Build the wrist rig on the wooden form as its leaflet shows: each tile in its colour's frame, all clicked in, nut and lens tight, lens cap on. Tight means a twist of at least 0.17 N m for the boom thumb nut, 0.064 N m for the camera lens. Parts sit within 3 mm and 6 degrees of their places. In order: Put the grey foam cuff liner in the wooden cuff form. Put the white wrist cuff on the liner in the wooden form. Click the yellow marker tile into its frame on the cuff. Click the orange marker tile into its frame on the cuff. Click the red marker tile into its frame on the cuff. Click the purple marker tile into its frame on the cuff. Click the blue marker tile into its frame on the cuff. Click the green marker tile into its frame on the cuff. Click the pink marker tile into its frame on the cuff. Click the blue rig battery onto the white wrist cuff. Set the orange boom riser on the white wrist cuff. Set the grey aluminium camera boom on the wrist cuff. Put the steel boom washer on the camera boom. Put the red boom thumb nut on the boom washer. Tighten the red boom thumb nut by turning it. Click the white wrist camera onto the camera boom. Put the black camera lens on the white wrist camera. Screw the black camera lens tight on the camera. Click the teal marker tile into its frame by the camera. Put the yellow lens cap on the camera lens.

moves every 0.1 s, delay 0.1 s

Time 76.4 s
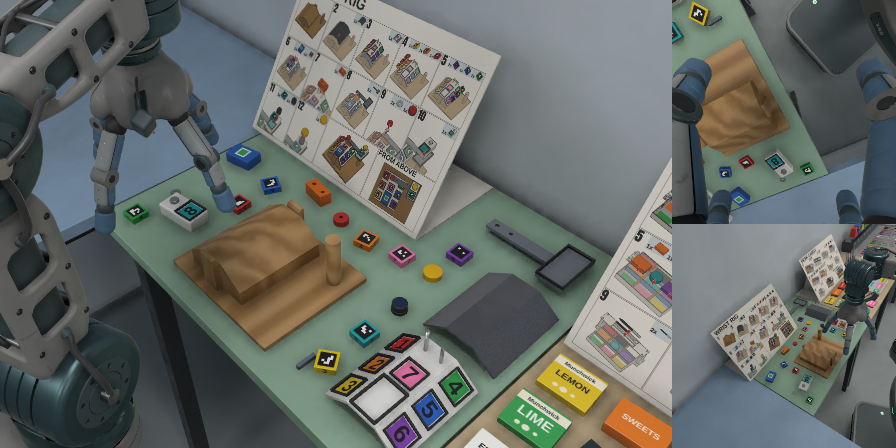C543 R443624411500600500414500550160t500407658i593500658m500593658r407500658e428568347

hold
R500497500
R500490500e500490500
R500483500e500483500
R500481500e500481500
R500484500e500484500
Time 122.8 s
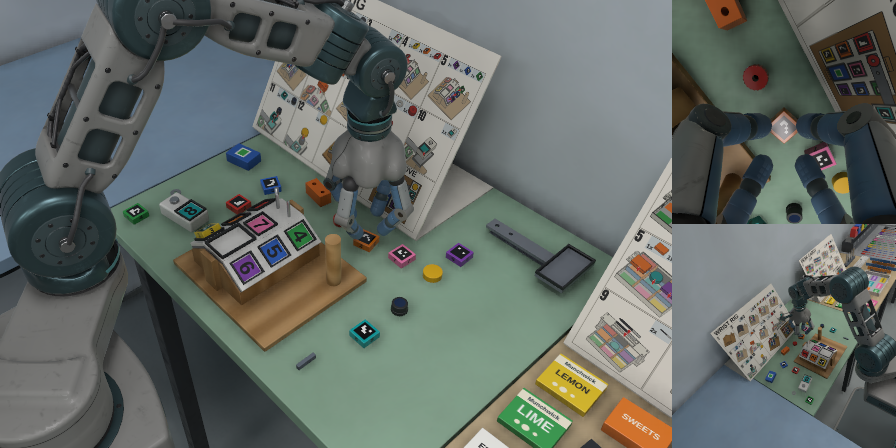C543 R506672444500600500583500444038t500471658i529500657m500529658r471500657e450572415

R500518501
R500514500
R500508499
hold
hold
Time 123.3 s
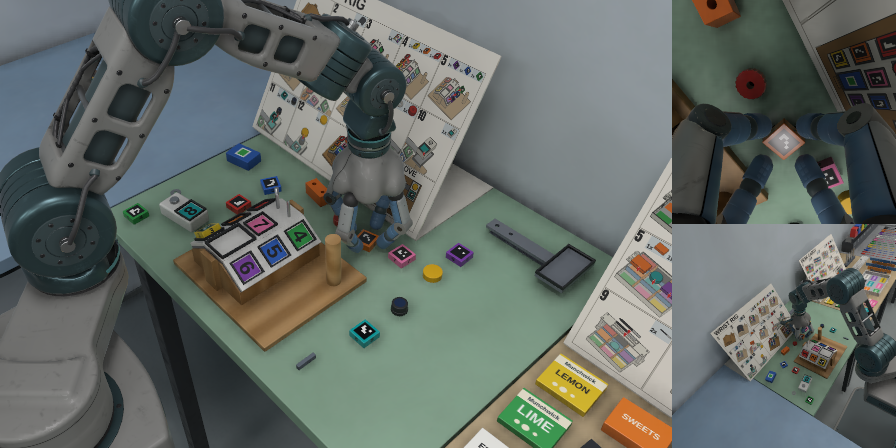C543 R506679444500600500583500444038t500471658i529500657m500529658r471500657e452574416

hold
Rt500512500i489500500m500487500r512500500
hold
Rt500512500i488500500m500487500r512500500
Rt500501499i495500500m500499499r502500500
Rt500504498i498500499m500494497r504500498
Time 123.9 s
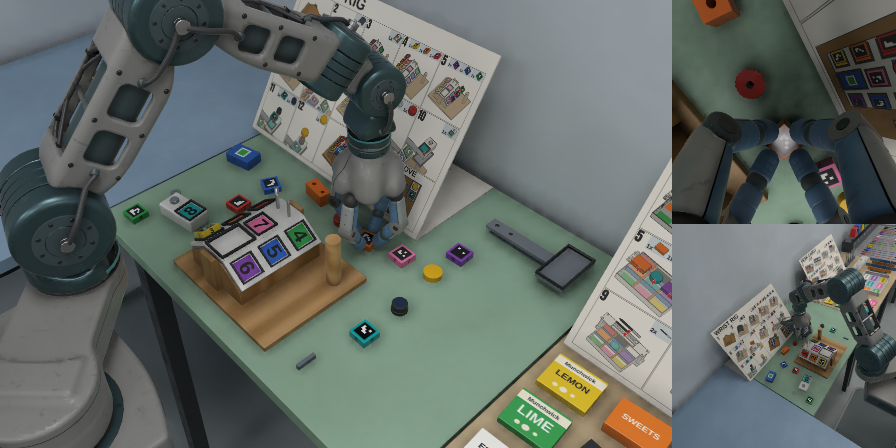C543 R506679444500600500583500444021t500480659i520500658m500520659r480500658e452574416

Rt500507496i494500496m500489494r508500495
Rr509500495
Ri493500496m500491496r508500496
Rt500504499i495500498m500493497r506500498
Rt500505498i494500497m500492496r507500497
Ri493500496m500490495r508500496
R500501500t500506497i492500496r509500496
R500500500
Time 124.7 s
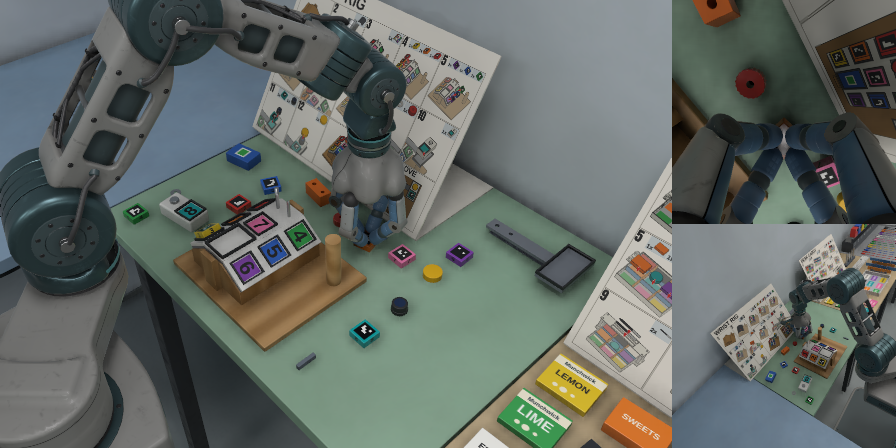C543 R506678444500600500583500444011t500485656i515500656m500515656r485500656e452574416

R500499500
hold
R499492500500499500500
R499481500500498500500
R497468501500494500500
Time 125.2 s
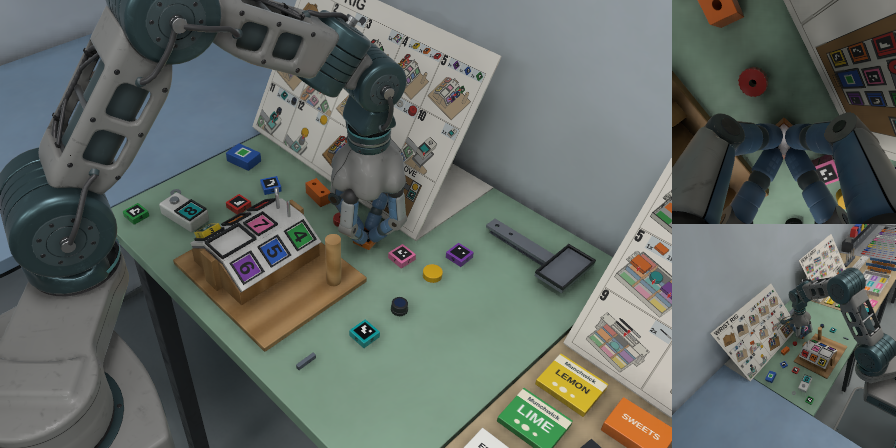C543 R506676444500600500584500445011t500485656i515500656m500515656r485500656e452574416

R492458501500487500500
R488453501500481500500
R484452501500478500500
R478456502500476500500
R468462503499474500500
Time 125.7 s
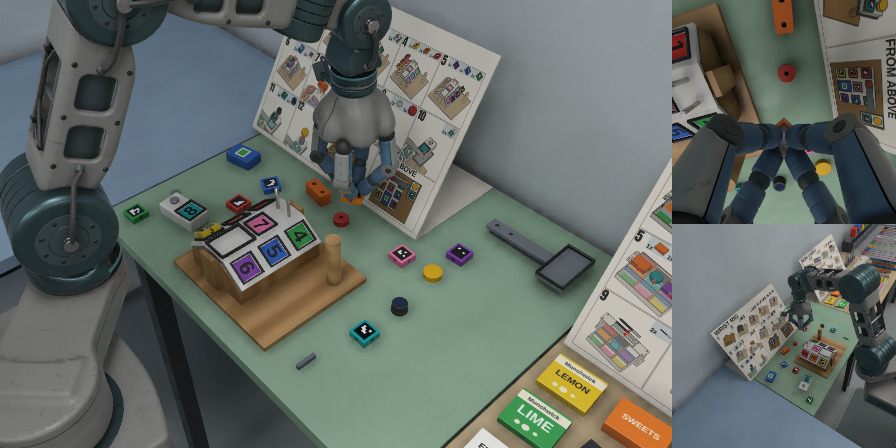C543 R500653444501600500596499473011t500485656i515500655m500515656r485500656e441566411

R459473503499474500500e463492492
R453485504499475501500
R449493504498476500500
R449498504498477500500
R448503505495478498500
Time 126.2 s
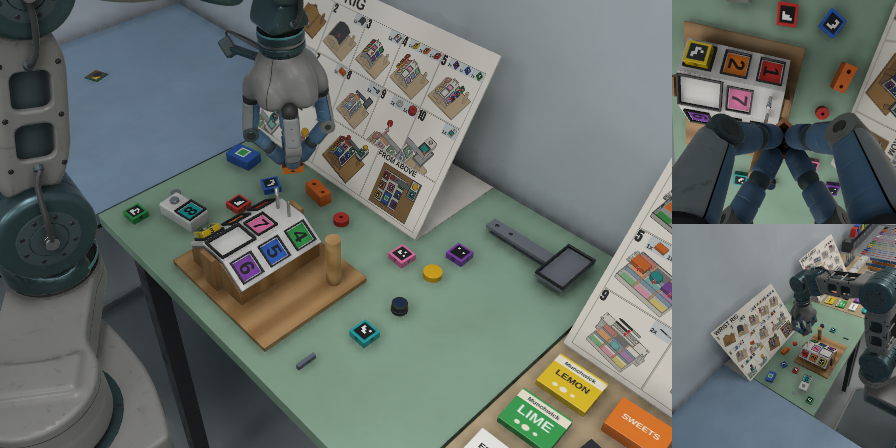C543 R476643446502600499598498519011t500485656i515500655m500515656r485500656e421561405

R449509506491477495500
R456516506486478492500
R468522504481481488500
R480526503477485486500
R487528503475487484500
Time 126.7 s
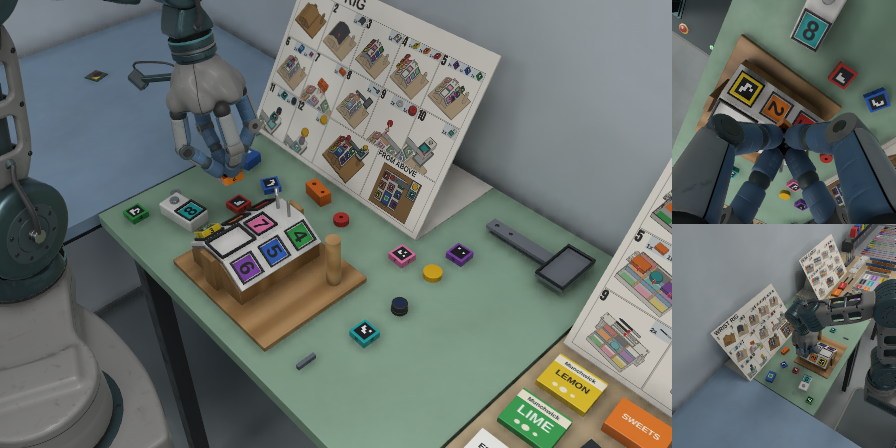C543 R455650448519596479583496556011t500485656i515500656m500515656r485500656e407561406

R494527501479490486500
R500524498486494490500
R503518496492497495500
R502509497496499498500
R500502499
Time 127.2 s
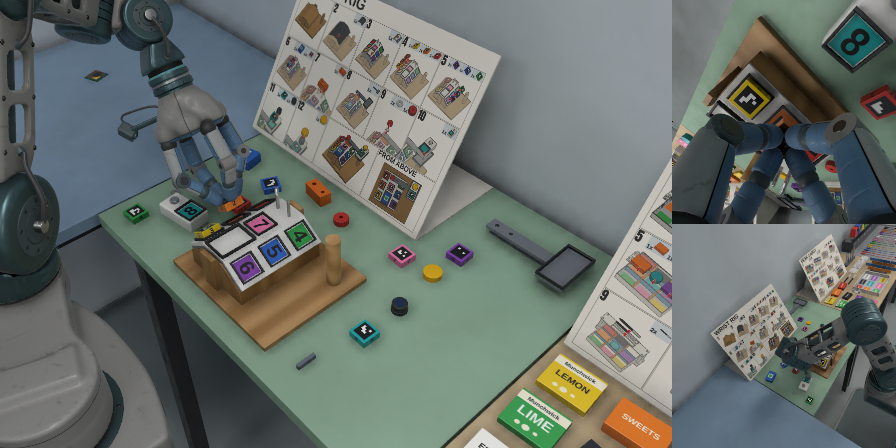C543 R453662447538582458574500567011t500485656i515500656m500515656r485500656e404569426

hold
hold
R502504497
R503509495500501500500
R503509495
R503507497
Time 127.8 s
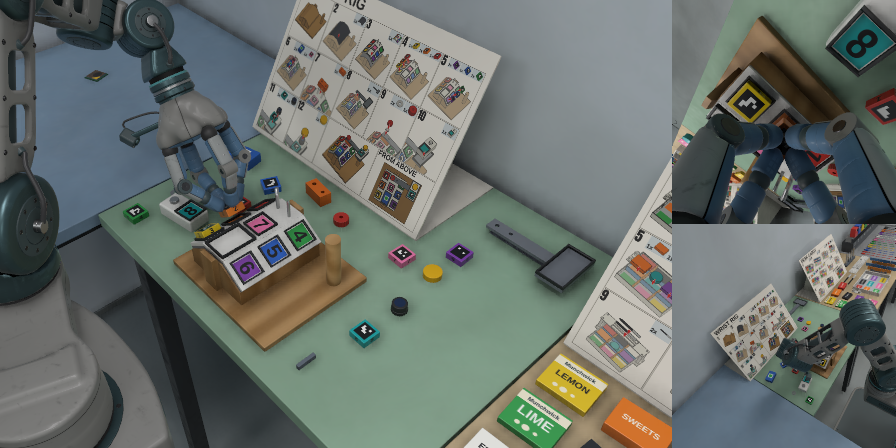C543 R454664446538582457575500566011t500485656i515500656m500515656r485500656e405569427

R503506497
R503505497
hold
R502504498
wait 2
R501502499t500504498i494500497m500492496r507500496
R500500500t500499499i500500499m500499498r500500498
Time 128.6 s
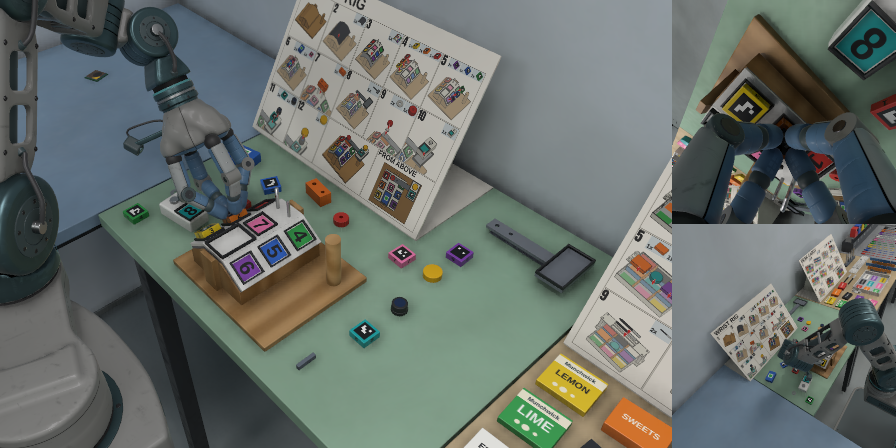C543 R455666445539582457575499566011t500485656i515500656m500515656r485500656e406570428

R500499500t500492501i507500502m500507501r493500501
Rt500490501i510500502m500510501r490500501
R498495502m500510502r491500502
R496491504
R495490506
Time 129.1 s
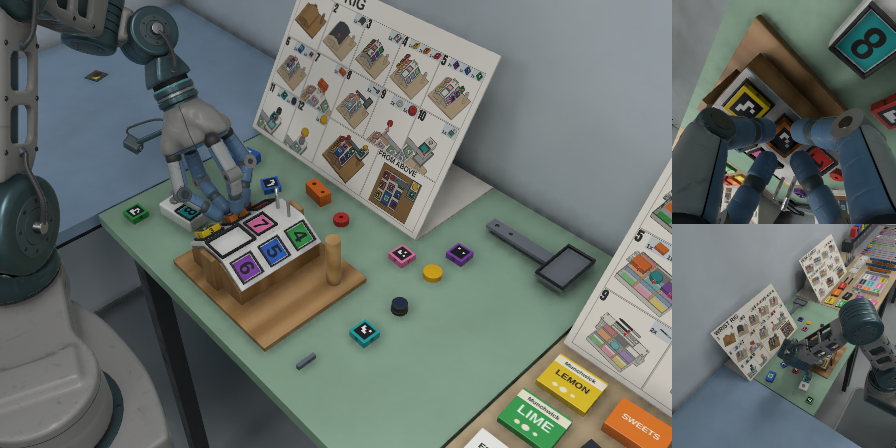C543 R455665445538582457575500566028t500476657i523500657m500523657r477500657e405569428

R495491505
R497494503
hold
hold
hold
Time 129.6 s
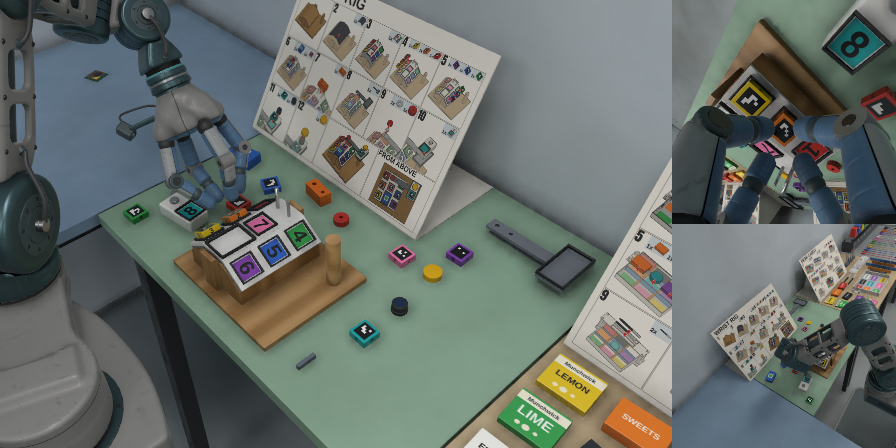C543 R453661448538582457575500566032t500475657i525500657m500525658r475500657e404569427

R502503507504497506500t500496500i504500500m500504500r495500500
R503506515508493513500
R505508521512490519500i504500500
R505510526516487522500
R505511528518486522500
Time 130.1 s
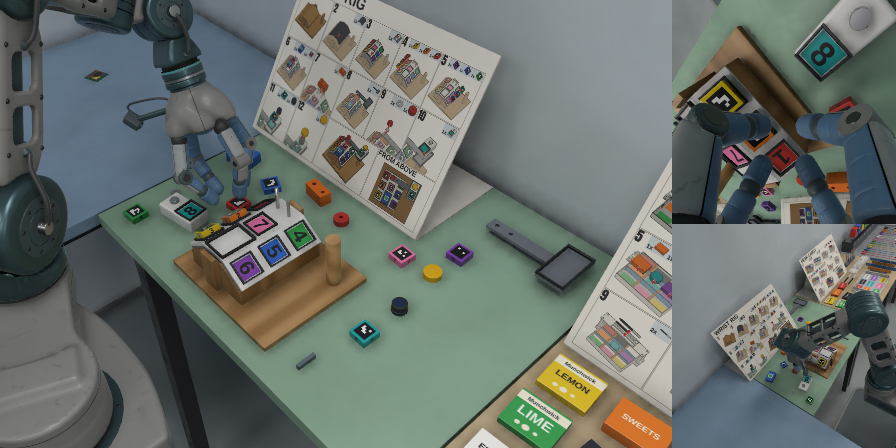C543 R454664455524593472566505575039t500471657i529500657m500529658r471500657e408567423

R505511526518486520500e522498487
R504514520515489516500
R502515513511493510500
R501510506506497505500
R500504502503499502500
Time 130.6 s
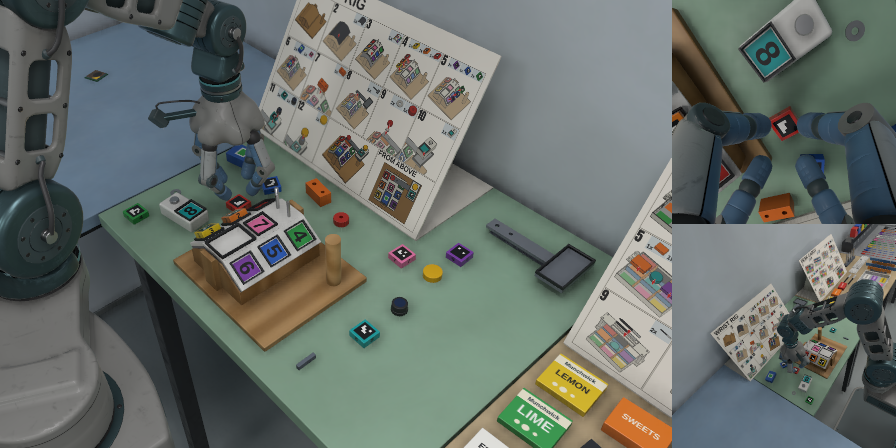C543 R455672466501600498550501587039t500471657i530500658m500529658r470500657e419566418

hold
hold
R499508499
R499515498500499501500
R499516498
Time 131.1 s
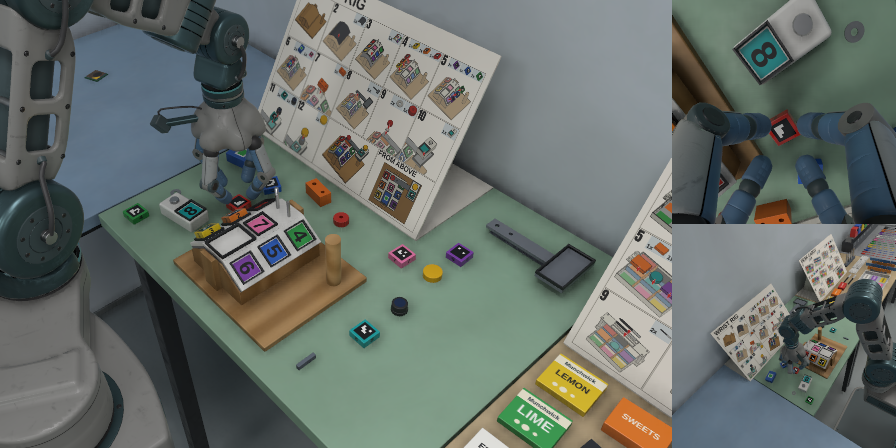C543 R454674466500600500549500587039t500471657i530500658m500529658r470500657e420566419

R500513499
R500508500
hold
hold
hold
Rt500511500i488500500m500488500r512500500
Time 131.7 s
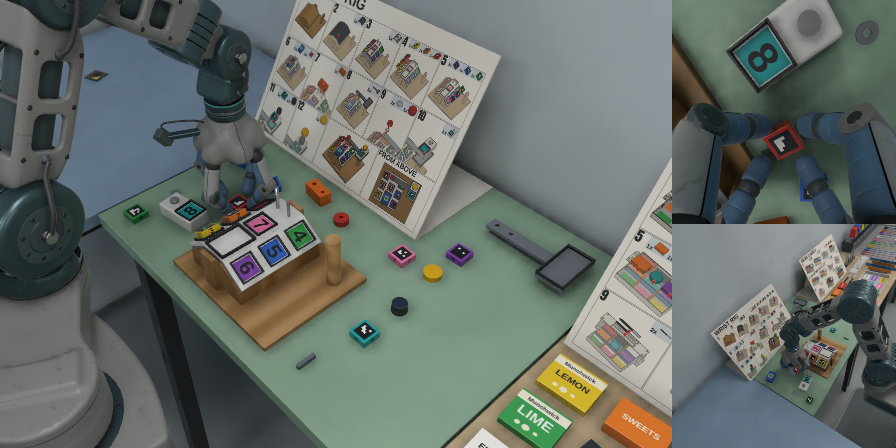C543 R454679466500600500549500587039t500471657i530500658m500529658r470500657e422568421

hold
Rt500512500i488500500m500487500r512500500
Rt500501500i497500499m500497499r502500499
Rt500502498i494500496m500494496r506500496
Rt500502497m500493495
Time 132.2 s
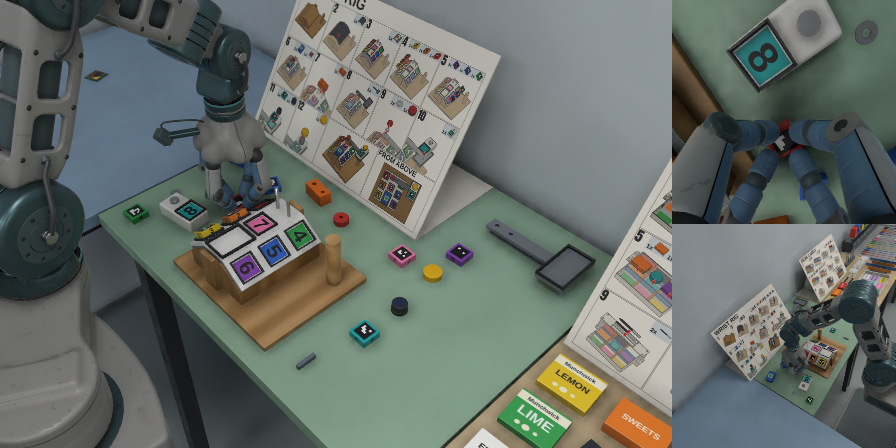C543 R454679466500600500549500587021t500480658i520500658m500520659r479500658e422568421

Rt500506498i492500497m500491496r508500497
Ri493500498m500492498r507500498
Rt500505498i492500497m500492497r508500497
Rt500506498i491500496m500491496r509500496
Rt500506497r510500495
Rm500491495
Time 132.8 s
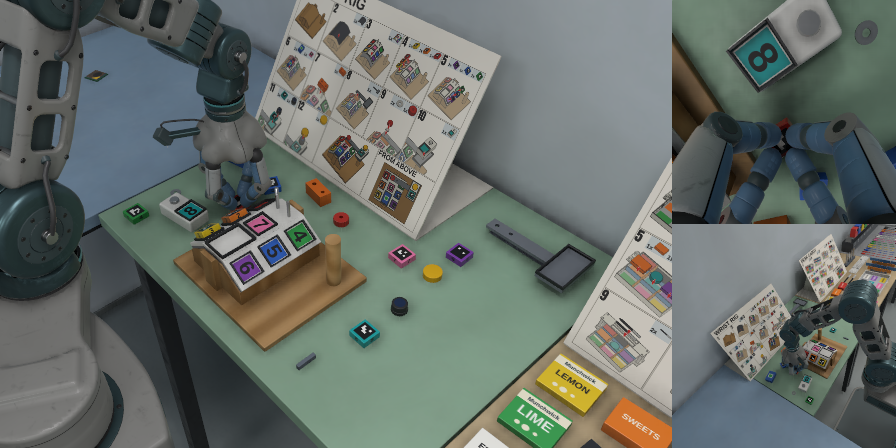C543 R454679466500600500549500587013t500483656i516500656m500515656r483500656e422568421

R500500500
R500499500
R500498500
R500492500
R501483499499501499500
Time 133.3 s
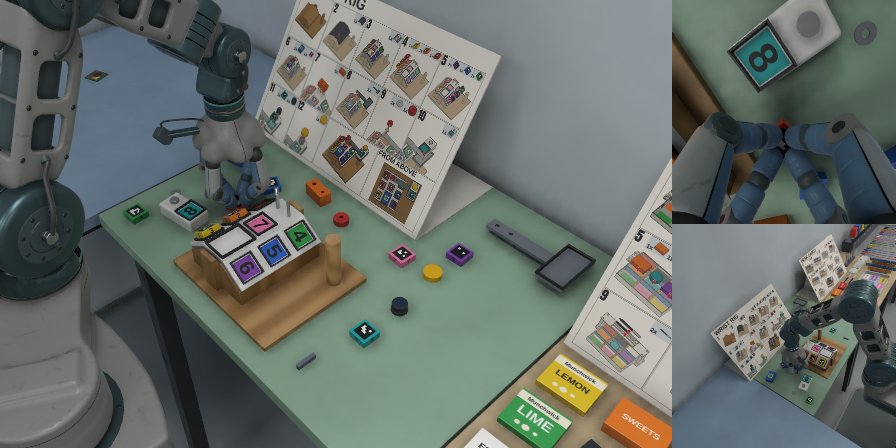C543 R454678466500600500549501587011t500484656i515500656m500514656r485500656e422568421

R503478496495504495500
R505478492489509489500
R505480490485512484500
R506481490483513481500
R507482489484513480500
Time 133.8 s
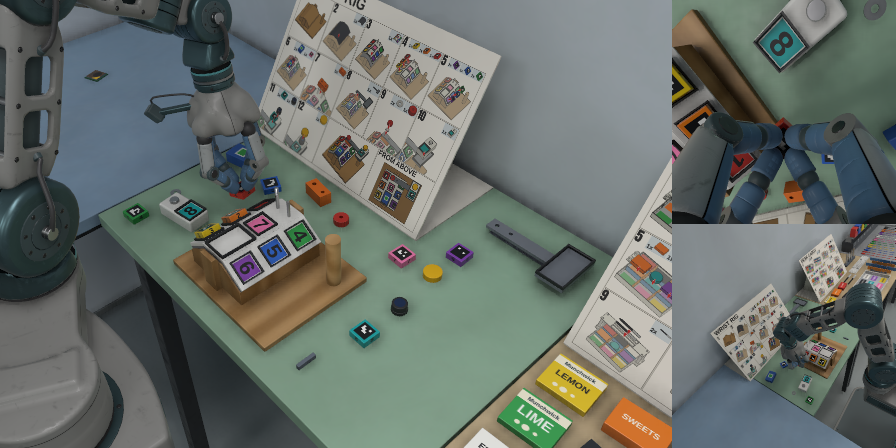C543 R457667462516597482561505579011t500484656i515500656m500514656r485500656e416566421

R507484488485512479500
R507489488487510482500
R507499489491507487500
R506504492495503492500
R503503496497501497500
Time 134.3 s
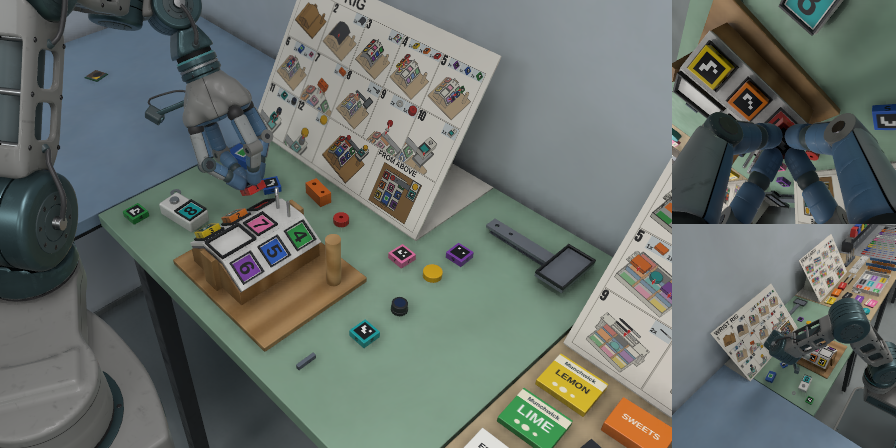C543 R462661456537583459575500566011t500484656i515500656m500514656r485500656e411572433

hold
hold
R500500499500500499500
hold
hold
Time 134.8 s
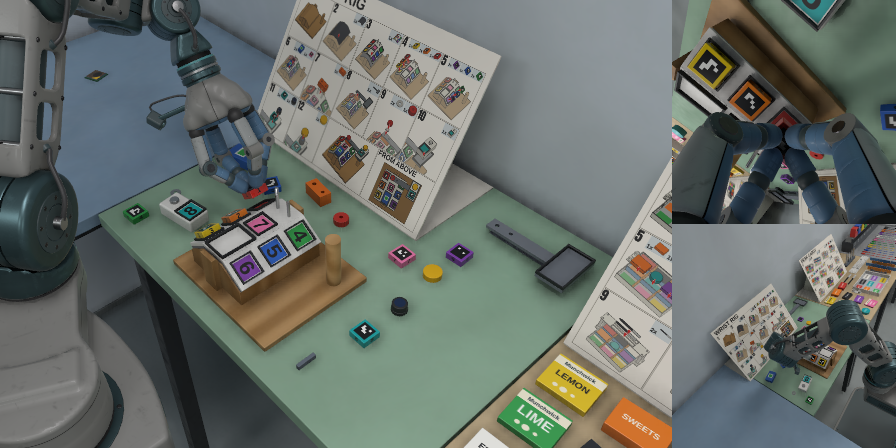C543 R462662455538582457575500566011t500484656i515500656m500514656r485500656e411573434

R503505497500500501500
R505509495
R505509495
R504507497
R503506497
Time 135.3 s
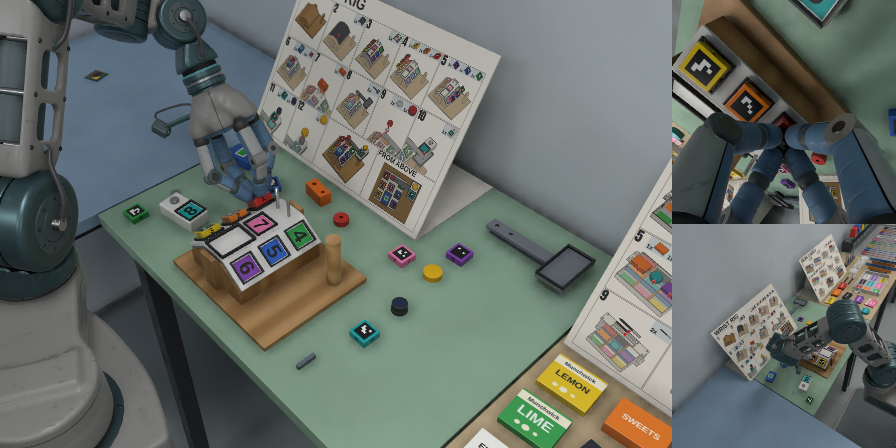C543 R464665453538582457575500566011t500484656i515500656m500514656r485500656e412573434

R503505497
R502504497
hold
R502504497500500501500
hold
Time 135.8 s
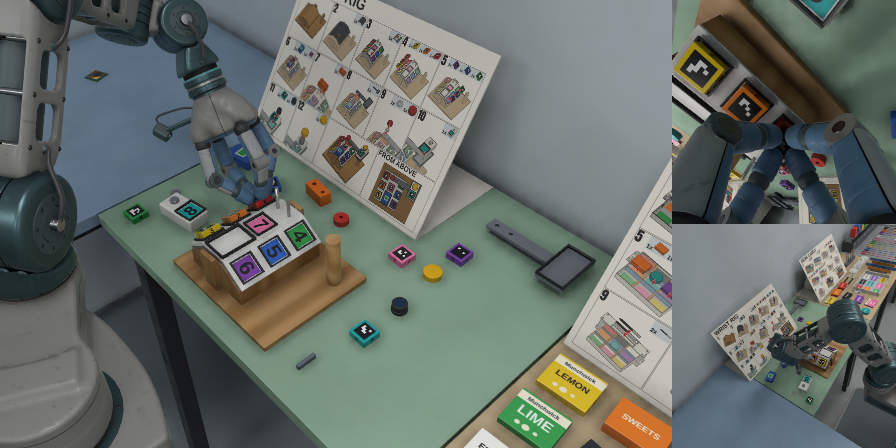C543 R464666453538582458575500566011t500484656i515500656m500515655r485500656e413573434

hold
R501502499m500492496r508500496
R500500500t500501499i496500497m500496498r504500498
Rt500495501i504500500m500504501r496500501
R500499500t500491502i509500502m500510502r491500502
R498495502i511500502m500511502r490500502
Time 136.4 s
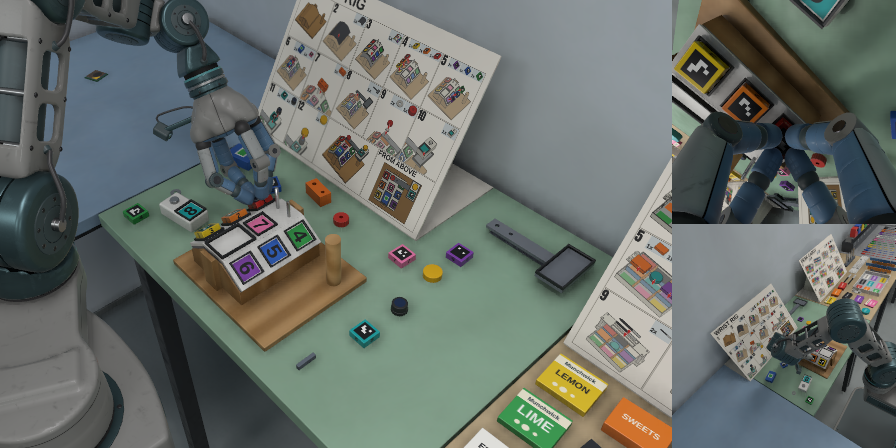C543 R464666453537583457575500566012t500484656i515500656m500515655r485500656e413573434

R496491504i507500502m500509502r491500502
R495490505m500504500r496500500
R495491505i501500500m500501500r499500500
R497494503
hold
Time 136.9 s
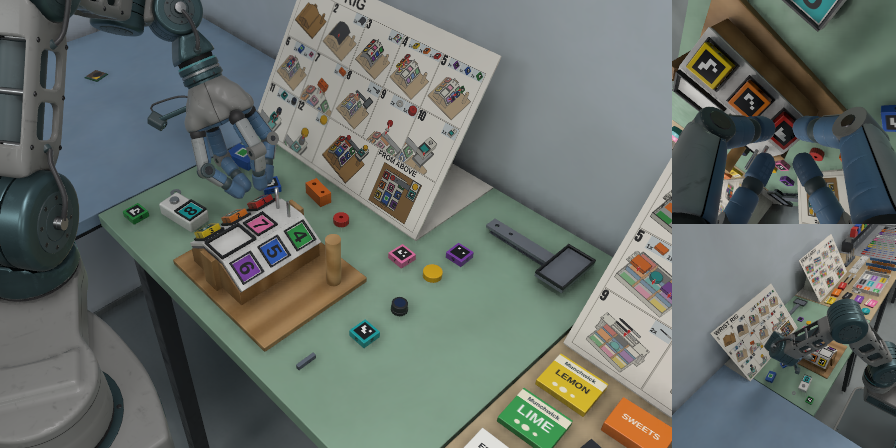C543 R462662455537583458575500566031t500475658i525500658m500525657r474500657e412573434

hold
R501500500
R501499500501501500500t500495500i504500500m500504500r496500500
R503493499507505502500
R506486498514510504500
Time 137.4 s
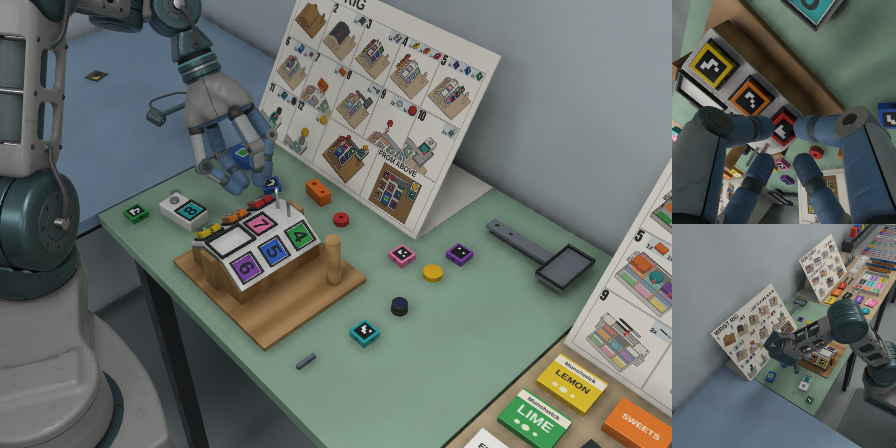C543 R462661456536583458576500565035t500473658i527500657m500527657r473500657e412573434

R513481495520518505500t500499500e506483465
R521480493522525506500e509485464
R530483491521531504500
R539488489519536502500
R546494488515539500500
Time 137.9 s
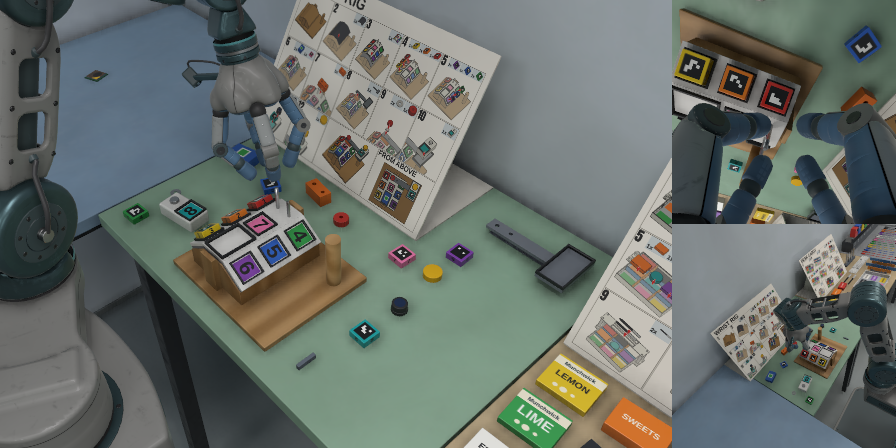C543 R472652453517596480596488524040t500471658i529500658m500529657r471500657e416565418

R550497487512541498500
R552499486510542498500
R553500485509542498500
R553500485508542499500
R553500486507542499500
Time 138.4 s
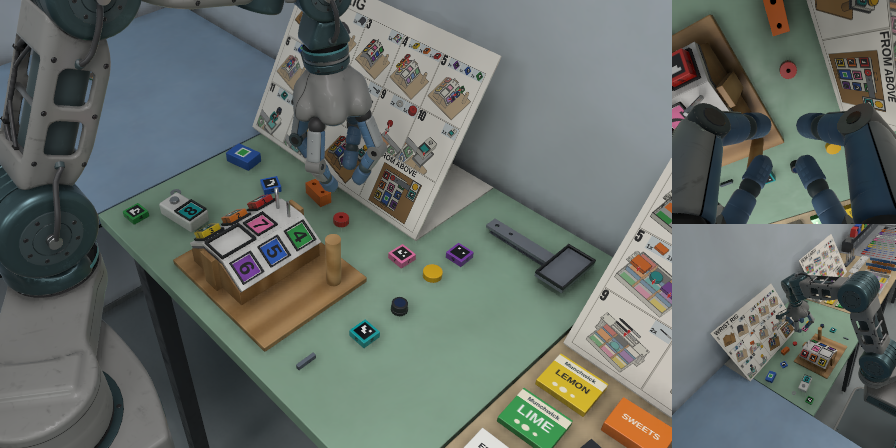C543 R499651445509599490584487448040t500471658i529500658m500529657r471500657e433567416

R552500486507542500500
R552501486507542500500
R551502486506542500500e543520497
R549504487505543501500
R544510489504543501500
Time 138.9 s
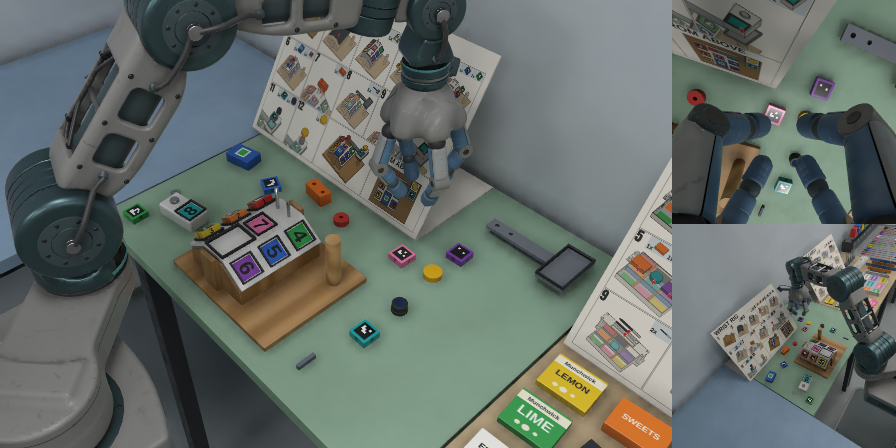C543 R524651439503600496529495404040t500471658i529500658m500529657r471500657e456575415

R539518490504542501500
R529531493503542500500
R519540496501539499500
R510538499501527499500
R504529500501515499500
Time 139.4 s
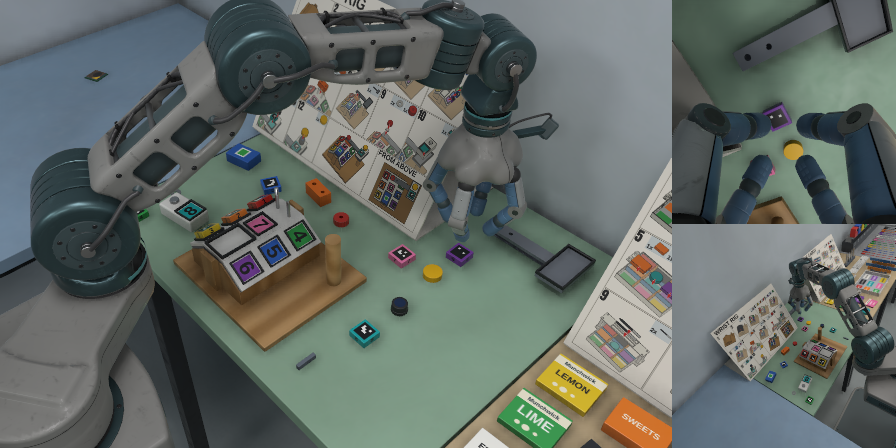C543 R543666434500600499448499415040t500471658i529500658m500529657r471500657e475587412

R501516500500507499500
hold
hold
hold
R495508504
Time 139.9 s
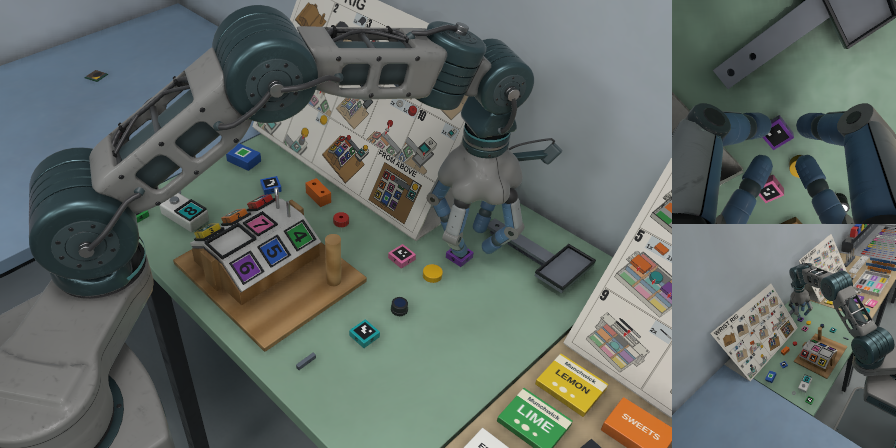C543 R544671434501600500440500420040t500471658i529500658m500529657r471500657e476589413

R491515507501499501500
R493517506
R498515501
R500510500
hold
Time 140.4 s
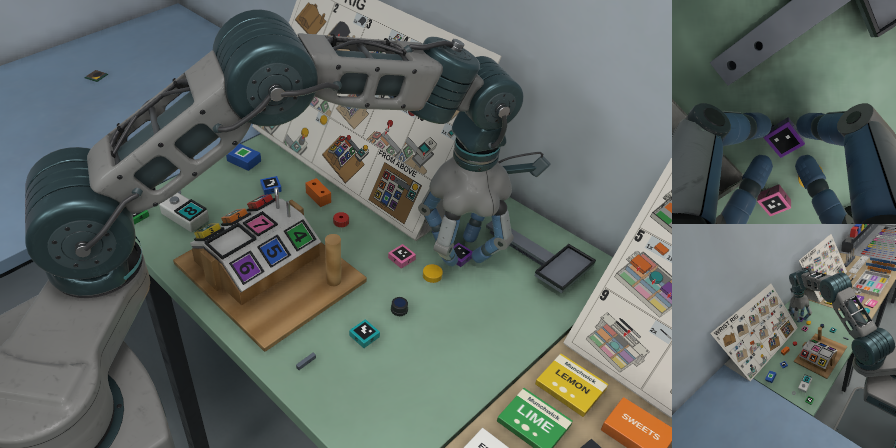C543 R541679435500600500441500419040t500471658i529500658m500529657r471500657e476591414

hold
hold
Rt500512500i488500500m500488500r512500500
hold
Rt500513500i487500500m500488500r512500500
Rt500502498i497500498m500497498r503500498
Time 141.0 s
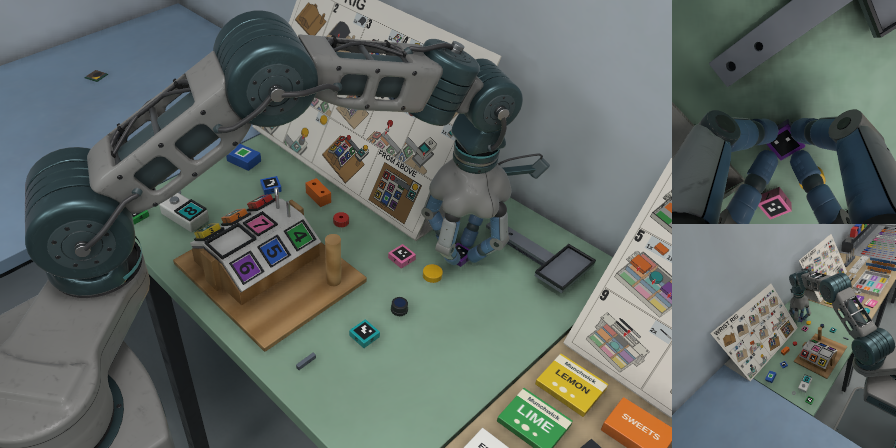C543 R541679436500600501441500419023t500480658i521500658m500521658r479500658e476591414

Rt500504497i493500496m500493496r506500496
Ri493500495m500493495
Rt500505498i492500497m500492497r507500497
Rt500505499i493500498m500493498r506500498
Rt500505498i493500497m500493497r507500497
